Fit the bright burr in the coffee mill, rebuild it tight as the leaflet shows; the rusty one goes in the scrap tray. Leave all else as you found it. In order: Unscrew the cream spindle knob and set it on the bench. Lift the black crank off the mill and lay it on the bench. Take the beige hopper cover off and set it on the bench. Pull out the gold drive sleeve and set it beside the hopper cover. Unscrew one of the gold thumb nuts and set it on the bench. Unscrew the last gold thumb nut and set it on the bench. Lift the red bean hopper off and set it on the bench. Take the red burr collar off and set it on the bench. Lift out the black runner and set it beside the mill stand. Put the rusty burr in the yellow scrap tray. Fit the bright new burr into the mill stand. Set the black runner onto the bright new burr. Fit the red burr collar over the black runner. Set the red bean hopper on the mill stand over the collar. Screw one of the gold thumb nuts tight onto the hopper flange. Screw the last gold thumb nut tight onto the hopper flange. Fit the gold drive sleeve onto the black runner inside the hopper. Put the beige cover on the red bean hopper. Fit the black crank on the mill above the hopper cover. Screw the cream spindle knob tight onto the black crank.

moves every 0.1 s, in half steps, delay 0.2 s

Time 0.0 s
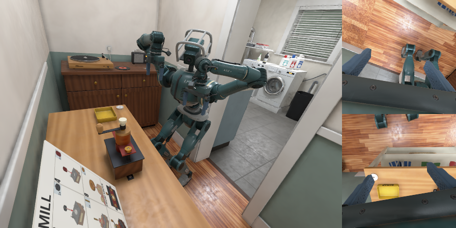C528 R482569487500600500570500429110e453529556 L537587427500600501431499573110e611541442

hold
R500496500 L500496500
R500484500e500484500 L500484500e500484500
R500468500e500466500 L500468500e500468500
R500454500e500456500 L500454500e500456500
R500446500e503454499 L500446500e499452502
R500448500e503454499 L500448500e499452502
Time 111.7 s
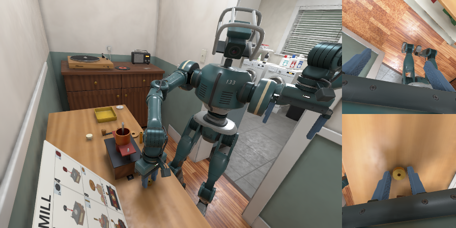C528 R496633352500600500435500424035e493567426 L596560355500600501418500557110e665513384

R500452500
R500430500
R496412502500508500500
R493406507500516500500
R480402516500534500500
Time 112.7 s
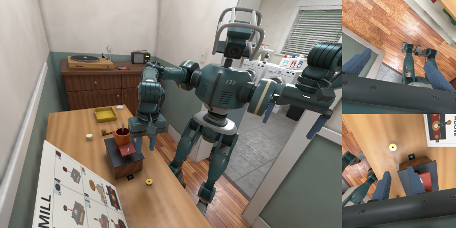C528 R488595358500600500407500462035e484548432 L597560355500600501418499557110e665513384

R442428548500604500500
R442442548500604500500
R443470546502598501500
R449500540502588501500
R461540529500568500500
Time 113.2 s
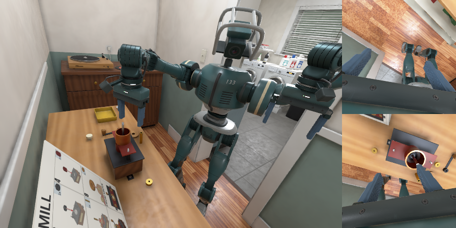C528 R473576371500600500415500553071e475537444 L596560355500600501418499557110e665513384

R475568519500544500500
R488570511502524501500
R495548504
R499524502
hold
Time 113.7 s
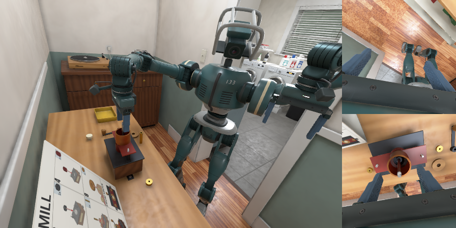C528 R465588377500600501448499585071e467541451 L596560355500600501418499557110e665513384

hold
hold
R500510500
R500524500e498504503
R500540500
R500546500
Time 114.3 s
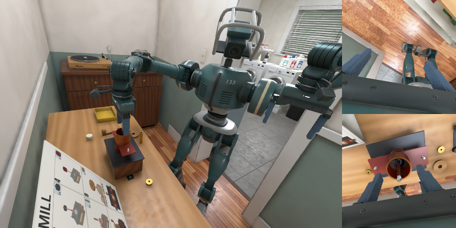C528 R465591377500600500447500585071e467543452 L597560355500600500418499557110e665513384

R500542500
R500528500498500499460
R500514500498500499460
R500504500500500500460
R500500500500500500460
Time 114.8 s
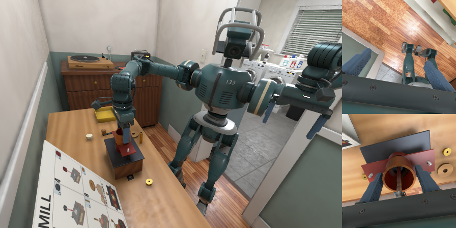C528 R465601377500600500448500585061e465547452 L596560355500600501418500557110e665513384

R500498500500500500490
R500486500502500501490
R500466500502500501490
R501432498
R501406498
R500396500
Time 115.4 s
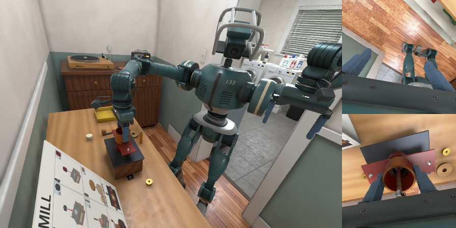C528 R465599377500600501448499585058e466546452 L596560355500600501418500557110e665514384

R497398501497502501500
R487410506498510499500
R471430512500520500500
R446476519500534500500
R430518525499544502500
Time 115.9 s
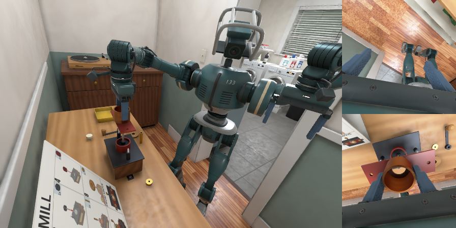C528 R464574377500600500450500587058e470535451 L596560355500600501418500557110e665513384

R426556528500546500500
R436572524500540500500
R436590524502540501500
R435602526502542501500
R432612527500544500500
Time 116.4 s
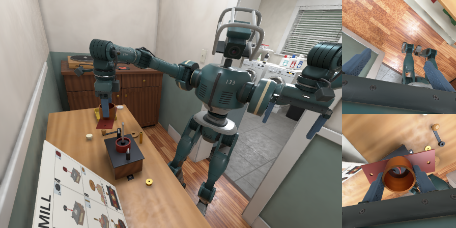C528 R447580383500600500483501599058e466539455 L596560355500600501418500557110e665513384

R437610523499540502500
R452610518499530502500
R469606513500520500500
R483600508502510501500
R493582503
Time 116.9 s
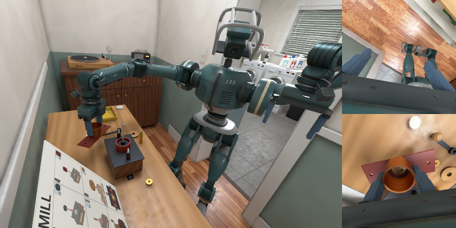C528 R431609389500600500519500598058e461553459 L596560355500600500418500557110e665514384

R501554498499500502500
R503530499
R503510499
hold
hold
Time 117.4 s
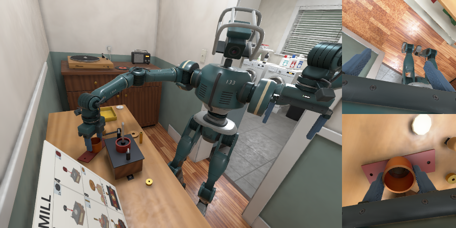C528 R429629390500600500524501597058e461562458 L596560355500600501418500557110e665513384

R500498500
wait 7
R500498500500500500513
R500500500
hold
hold
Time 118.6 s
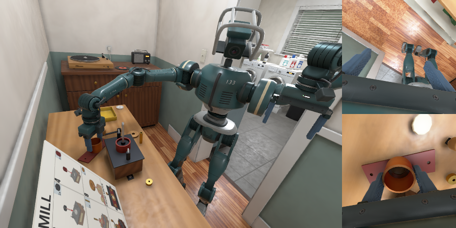C528 R429629390500600499524501597064e461562458 L596560355500600501418500557110e665513384

hold
R500492500
R500478500
R502452501502500501500
R504424501502498501500
R515402496502486511500
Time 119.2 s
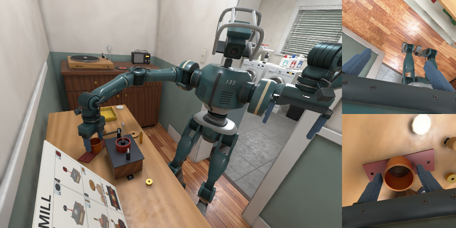C528 R429627390500600499524501597071e461561458 L596560355500600501418500557110e665513384

R531392489504470522500
R547388483504456534500
R558384478501448542500
R562382476496442545500
R563384475492442545500
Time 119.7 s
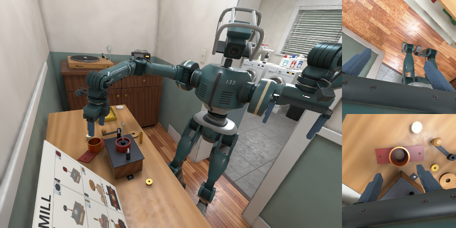C528 R435602388485599500504501600071e460548461 L596560355500600501418500557110e665513384

R570394467486438546500
R577412465481436547500
R574458465477440542500e497478534
R559516472476450532500e489504527
R542564480484464521500
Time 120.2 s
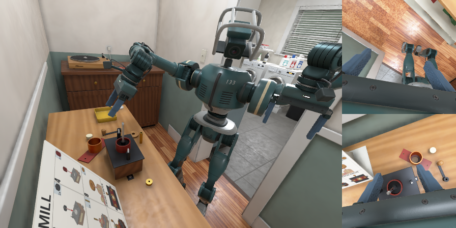C528 R453573380450582472451500587071e461532469 L597560355500600501418499557110e665513384

R525586488491480511500
R513594494495490504500
R506596499
R502580501e494530491
R500558500
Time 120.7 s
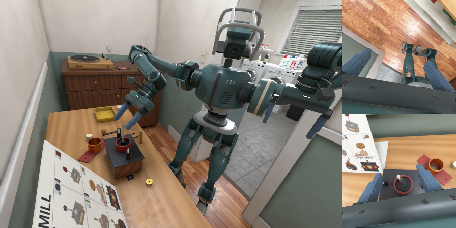C528 R464587376448567447428500570071e458539471 L597560355500600501418499557110e665514384

R501530498
R500514500500500500500
hold
hold
hold
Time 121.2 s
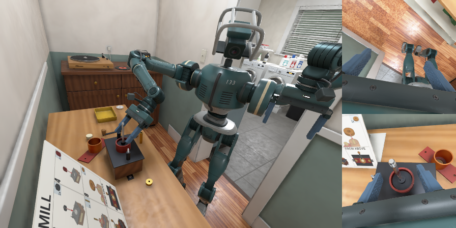C528 R464600376449567446428500569071e457544469 L596560355500600500418500557110e665514384

R500510500
R500522500
R499538502
R501546503
R502540501
R501528498499500502460
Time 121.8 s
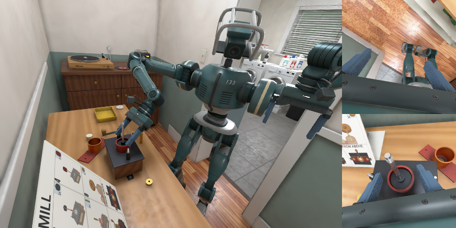C528 R464605376449567447428500569071e457547469 L597560355500600500418500557110e665514384

R500514500499500502460
R500504500500500500460
R500500500500500500460
R500498500500500500490
R500486500500500500490
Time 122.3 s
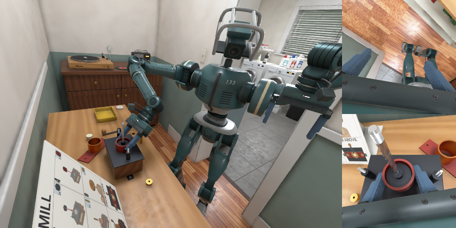C528 R464611376448567446428500569058e457550467 L596560355500600501418500557110e665514384

R500468500500500500490e501478506
R500438500e502462511
R502414501e504456515
R500402500e505456518
R498398499e506458516
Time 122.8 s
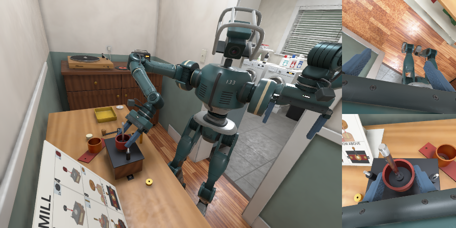C528 R464605376448567446428500569058e457546469 L596560355500600500418500557110e665513384

R499398497e508454517
R504404498
R519418496500500500500
R539442492
R559482487
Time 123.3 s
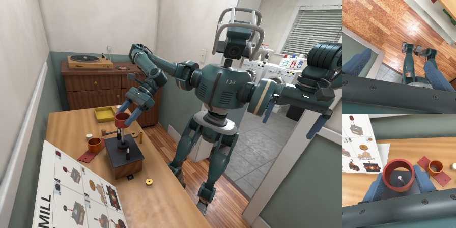C528 R464579376448567446428500569058e459535473 L596560355500600500418500557110e665514384

R572524486
R570558485e521506447
R562576486e519516446
R561592488e520530441
R564606487e523544433
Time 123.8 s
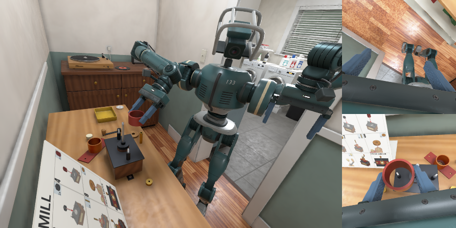C528 R479578373448567446428500569058e464532463 L597560355500600501418500557110e665514384

R567612487e528554430
R565614488e535558430
R557612490e534564438
R543608493e531562451
R527600496500498500500e523560465
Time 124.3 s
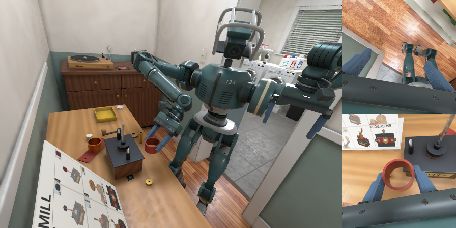C528 R496606369448567447428500570058e471543446 L596560355500600500418500557110e665514384

R513582499499498502500e513550480
R504556501e507534490
R502532501
R500512500
hold
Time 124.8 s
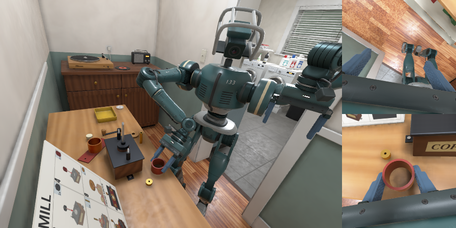C528 R502629368448567446428500569058e477557437 L596560355500600500418500557110e665513384

hold
R500500500
hold
hold
hold
R500500500500500500514
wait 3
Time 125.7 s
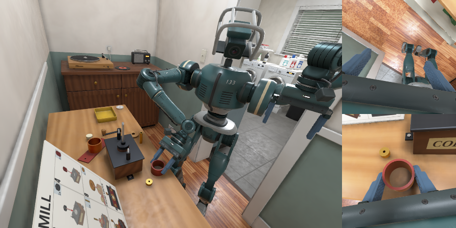C528 R502630368449567446428500569058e477558437 L596560355500600501418499557110e665513384

hold
R500490500
R500476500
R499452502
R497428501
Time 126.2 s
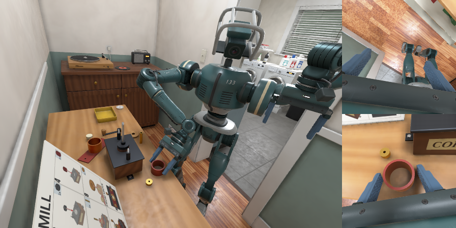C528 R502629368449567446428500569072e477558437 L596560355500600501418500557110e665513384

R483408503e482442527
R467402507500500500489e476436539
R448398509e469436554
R435398512
R428396514501502498500
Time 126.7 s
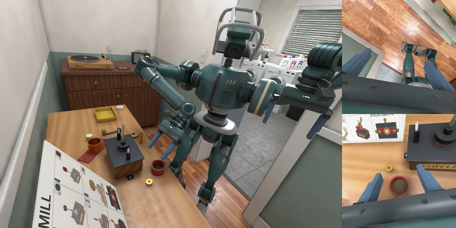C528 R497608369448566446428500569066e473546443 L597560355500600501418499557110e665513384

R427396516
R423402514
R421414514
R422452515e478488558
R431496514e480504544
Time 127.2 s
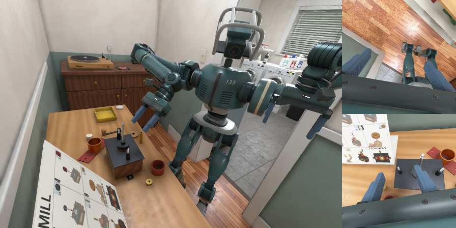C528 R478581373448567446428500569061e464534462 L597560355500600501418499557110e665513384

R450540510e482522527
R469564506e485532512
R485574504e488534499
R493574503e491530496
R497562501
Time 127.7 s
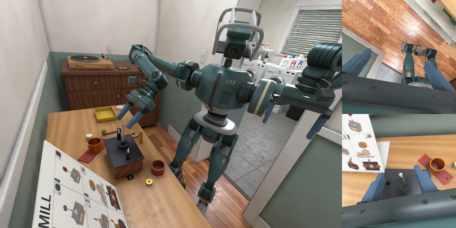C528 R464586376448567446428500569061e459536471 L596560355500600501418499557110e665514384

R500546500
R500524500
hold
hold
hold
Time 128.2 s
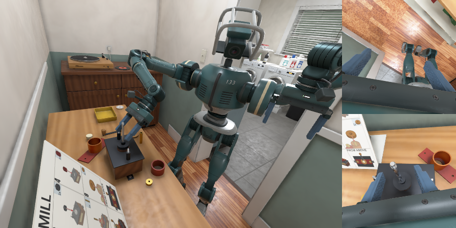C528 R464598376448567446428500570061e458543470 L596560355500600501418500557110e665514384

R500512500
R500526500
R500542500
R498550499500498500500
R501544498
R501530498500500500460
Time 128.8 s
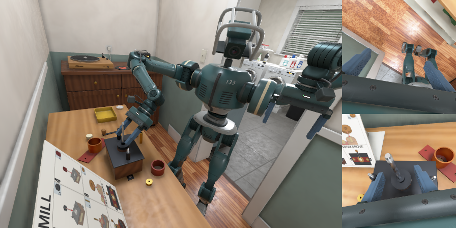C528 R464605376448567447428500570061e457545469 L596560355500600501418500557110e665514384

R500514500500500500460
R500506500500500500460
hold
hold
hold
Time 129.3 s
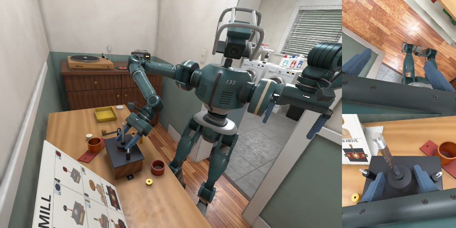C528 R464610376449567446428500569061e457549468 L596560355500600500418500557110e665513384

R500498500500500500460
R500500500500500500460
R500496500500500500490
R500484500500500500490e502486501
R500468500500500500490e503478502
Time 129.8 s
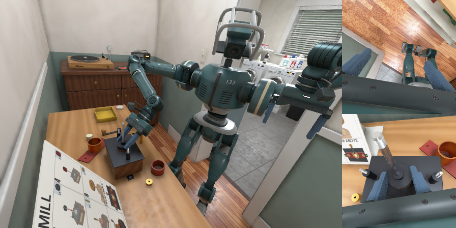C528 R464610376449567446428500569046e457549467 L596560355500600501418500557110e665514384

R498440499499500502460e502468511
R500418500500500500490e503460517
R500402500500500500490e505456518
R498398499500500500490e507454519
R501400498
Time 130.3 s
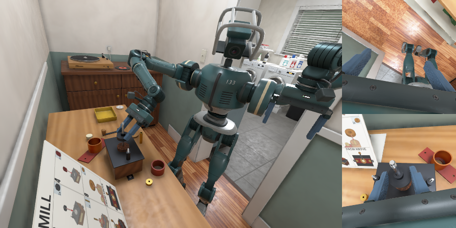C528 R464596376449567446428500569044e458543470 L596560355500600501418499557110e665513384

R504410501500502500500
R521434512500510500500
R538464523499516502500
R548504529499520502500
R549538531500520500500e514494468
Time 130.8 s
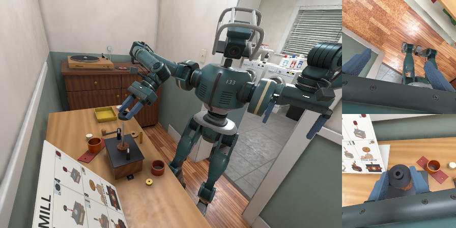C528 R467575378446567449431500572044e460533472 L596560355500600501418500557110e665513384

R543564529500518500500e513506463
R542574528500518500500e512516457
R546590528500518500500e515530445
R549602531500520500500e518540437
R544610527500518500500e518554437
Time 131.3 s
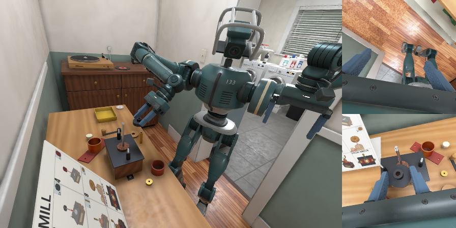C528 R479588385438567458444500583044e463533464 L596560355500600500418500557110e665513384

R533610522500514500500e518558445
R522608514500508500500e517560453
R513604509500504500500e516562462
R505590503e508558477
R501578503500500500500e511548481
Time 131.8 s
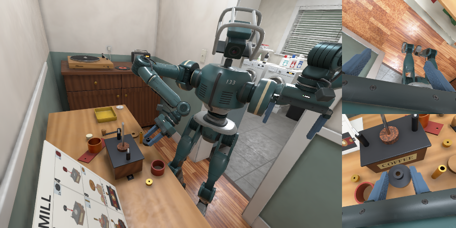C528 R488617391433567467455500589044e468546449 L596560355500600500418500557110e665513384

R500552500e509532487
R502530501
R502514501
hold
hold
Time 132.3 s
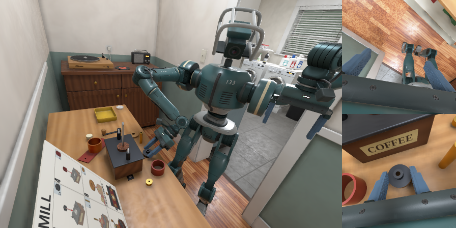C528 R488632391433567467456500590044e470557444 L597560355500600501418500557110e665514384

hold
R500500500500500500500
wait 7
R500500500500500500517
hold
hold
hold
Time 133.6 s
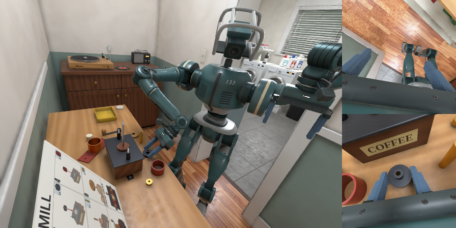C528 R488632391433567467456501590051e470557444 L596560355500600500418500557110e665514384

R500498500
R500488500502500501500
R500472500
R498448499
R493430496501498498500
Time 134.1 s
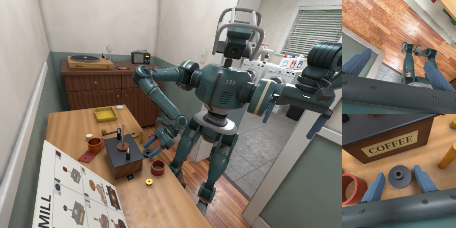C528 R488630391433566467456500590061e470557444 L596560355500600501418500557110e665514384

R477422484501490498500
R457424474500482500500e477444549
R436428462500476500500
R426432453500470500500
R422446451500468500500
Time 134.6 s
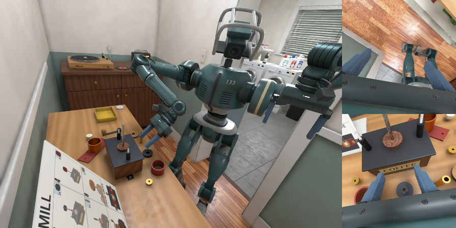C528 R482612387436567461448500585061e466546452 L596560355500600501418499557110e665514384

R429464455500470500500
R447482467500478500500
R470494480498486499500e493500517
R487500491e498498506
hold
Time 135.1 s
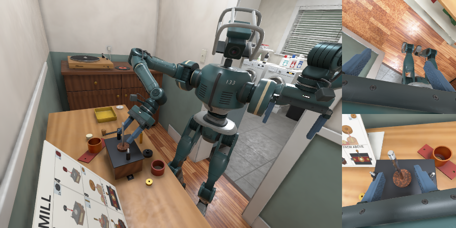C528 R465602377448567447429500570061e459541467 L596560355500600501418500557110e665514384

hold
R500502500
R500512500
R502526501
R502542501
R500548500502500501500
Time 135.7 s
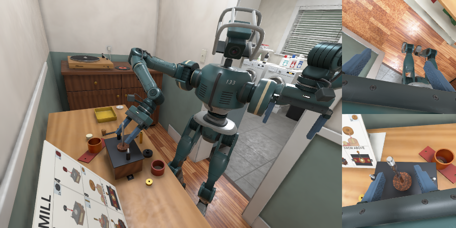C528 R464602376449567446428500569061e459541468 L597560355500600500418500557110e665513384

R500544500
R500530500500500500460
R500514500500500500460
R500504500500500500460
R500500500500500500460
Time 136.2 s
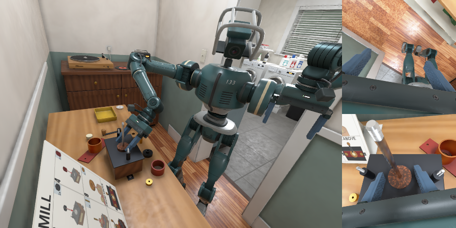C528 R464613376448567447428500569057e458547466 L596560355500600501418500557110e665513384

R500500500500500500490
R500500500500500500490
R500498500500500500490
R500486500500500500490e502484504
R498468499500500500490
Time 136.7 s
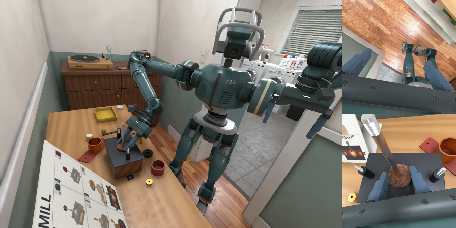C528 R464613376448567447428500569044e458547466 L597560355500600500418500557110e665513384

R498438499
R498414499
R498402499e506452521
R498398499e508450520
R498396499e510452521
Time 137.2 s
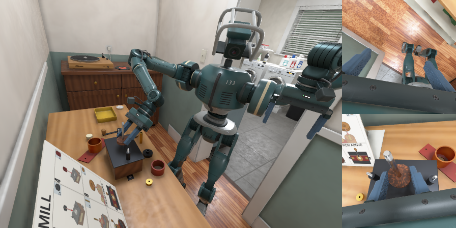C528 R464602376449567447428500569044e459541468 L596560355500600501418500557110e665514384

R497402501e510460521
R492414512e504468529
R483436529e496482543
R469476549498498499500e485500562
R461516565
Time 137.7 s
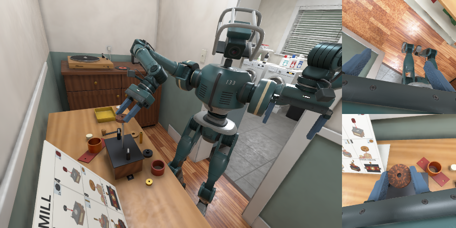C528 R463577377448567447428499569044e461529474 L597560355500600501418499557110e665514384

R450544582500498500500
R444556595
R439560601501496498500
R439560601
R441560600500496500500
